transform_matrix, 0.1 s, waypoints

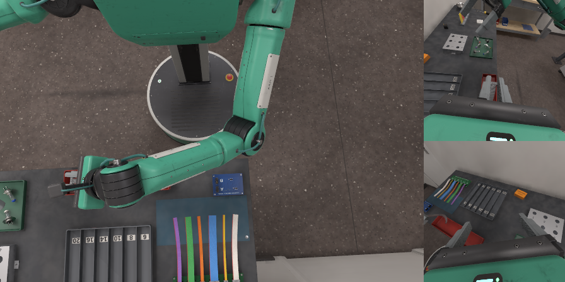R 603 -472 1116, 62 41 -68, 56 -83 2, 110. L 523 -267 1097, -9 -80 -59, -99 10 2, 16. Camera 559 76 1729, -18 0 -98, 5 100 0
right matrix: 0.549 0.565 0.616 0.603 0.394 -0.825 0.405 -0.472 0.738 0.020 -0.675 1.116; gripper: 0.110
left matrix: -0.048 -0.995 -0.091 0.523 -0.588 0.102 -0.802 -0.267 0.807 0.015 -0.590 1.097; gripper: 0.016

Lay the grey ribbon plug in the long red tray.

right matrix: 0.548 0.565 0.617 0.604 0.394 -0.825 0.405 -0.471 0.738 0.021 -0.674 1.115
left matrix: -0.051 -0.995 -0.087 0.522 -0.561 0.101 -0.821 -0.307 0.826 0.007 -0.564 1.064; gripper: 0.000
